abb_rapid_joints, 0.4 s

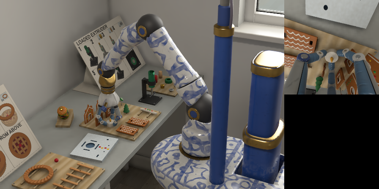R joints 10 34 -1 106 0 39 1, 509 -84 21, 1 -1 -100, 98 -19 1, 31, tips 0 -23 146, 21 12 146, -20 11 146. Torso joints 440. Base. Camera -475 1357 1085, 44 -76 -48, -88 -48 -4
MoveAbsJ [9.6,34.4,-0.9,106.0,-0.1,39.1,0.6], vmax, fine, tool0;
g_MoveTo 30.5;
Set_thumb [0.0,-23.0,145.9];
Set_index [20.6,11.9,145.9];
Set_middle [-19.9,11.3,145.8];
Set_torso [440.1];
Set_base [0.0,0.0,0.0];

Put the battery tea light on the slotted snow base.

MoveAbsJ [6.9,31.5,-0.9,106.5,-0.2,41.5,3.4], vmax, fine, tool0;
g_MoveTo 15.5;
Set_thumb [0.0,-15.6,143.1];
Set_index [10.3,6.1,141.5];
Set_middle [-10.5,5.9,141.5];
Set_base [0.2,-0.1,0.0];
